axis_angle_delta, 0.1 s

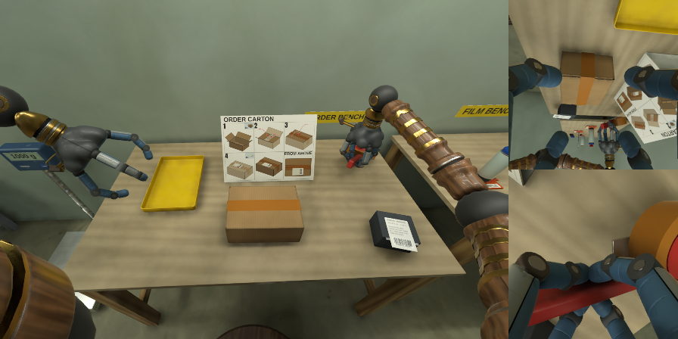R 836 -303 133, 3 -1 -100, 12 -99 2, 16, tips 0 -17 175, 12 -7 173, -12 18 174, -22 9 177. L 469 421 303, 21 -57 -80, 48 77 -42, 99, tips 0 60 179, 60 0 179, 0 -59 179, -60 0 179. Base. Head 9 45. Camera 117 15 730, 70 11 -71, 16 -99 0

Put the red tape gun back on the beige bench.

right position: 0.6 0.3 -1.4; rotation: 0.00 -0.04 -1.00 11.5; gripper: 0.1; thumb: 0.1 2.1 -1.4; index: -2.8 1.2 -2.3; middle: 0.6 -3.1 -2.3; ring: 3.6 -1.3 -2.5
left position: 0.0 0.0 0.0; gripper: 10.0; thumb: 0.0 0.0 0.0; index: 0.0 0.0 0.0; middle: 0.0 0.0 0.0; ring: 0.0 0.0 0.0
base: 0.0 0.0 0.0
